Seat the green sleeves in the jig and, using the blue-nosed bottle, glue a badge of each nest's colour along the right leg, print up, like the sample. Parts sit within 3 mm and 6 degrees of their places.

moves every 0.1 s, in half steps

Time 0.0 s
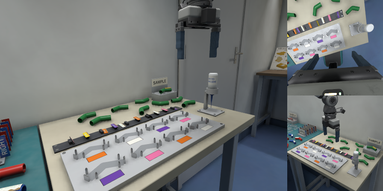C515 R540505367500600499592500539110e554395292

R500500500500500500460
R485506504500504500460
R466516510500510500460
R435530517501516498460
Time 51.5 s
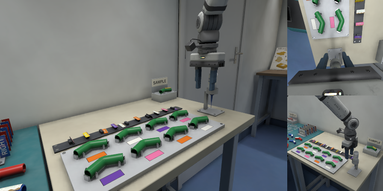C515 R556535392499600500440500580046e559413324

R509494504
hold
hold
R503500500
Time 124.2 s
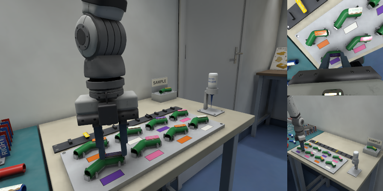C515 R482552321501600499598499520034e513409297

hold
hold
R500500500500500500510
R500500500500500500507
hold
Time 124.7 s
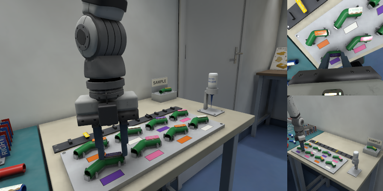C515 R483552321501600499598499520041e513409297

hold
R500498500
R500492500
R500476503
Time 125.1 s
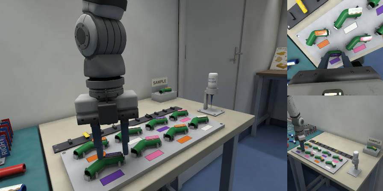C515 R482552321501600499598499520041e514409297

R503456510
R504436518500500500529
R504418525
R503408527
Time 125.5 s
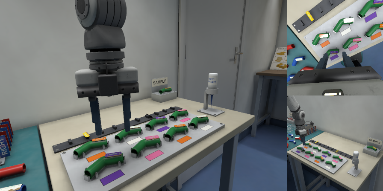C515 R483537325501600499598500520052e522403292

R504406528
R505416524
R503432520500500500500
R502456511
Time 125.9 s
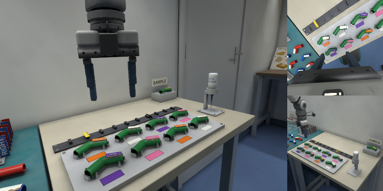C515 R484522329500600499598500520070e532397286

R501480506
hold
hold
hold
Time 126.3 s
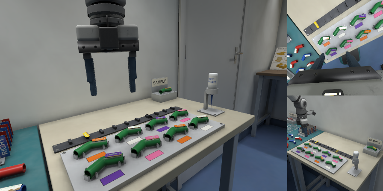C515 R484520330501600499598500520070e533396285

hold
hold
hold
hold
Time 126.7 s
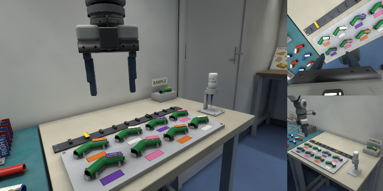C515 R484520330501600499598500520070e533396285

hold
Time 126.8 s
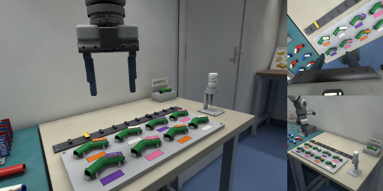C515 R484520330501600499598500520070e533396285

hold
hold
hold
hold
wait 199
done
